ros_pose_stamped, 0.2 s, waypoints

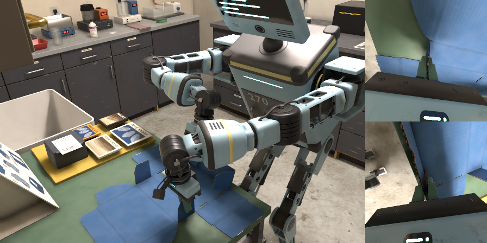R 451 -66 892, 32 -2 -95, 95 -4 32, 10. L 651 111 893, -14 0 -99, -4 -100 0, 2. Base. Camera 1094 653 1562, -56 -68 -48, -75 66 -5
right_pose: {position: {x: 0.4510, y: -0.0657, z: 0.8921}, orientation: {x: 0.714, y: 0.681, z: 0.111, w: 0.117}}
right_gripper: {position: 0.0102}
left_pose: {position: {x: 0.6515, y: 0.1107, z: 0.8927}, orientation: {x: -0.997, y: 0.020, z: 0.072, w: 0.000}}
left_gripper: {position: 0.0023}
base: {forward: 0.0000, left: 0.0000, turn_left: 0.000}

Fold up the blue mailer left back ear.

right_pose: {position: {x: 0.4512, y: -0.0656, z: 0.8881}, orientation: {x: 0.713, y: 0.683, z: 0.107, w: 0.116}}
right_gripper: {position: 0.0003}
left_pose: {position: {x: 0.6475, y: 0.1108, z: 0.8938}, orientation: {x: -0.999, y: 0.024, z: 0.026, w: 0.002}}
left_gripper: {position: 0.0000}
base: {forward: 0.0000, left: -0.0003, turn_left: 0.000}
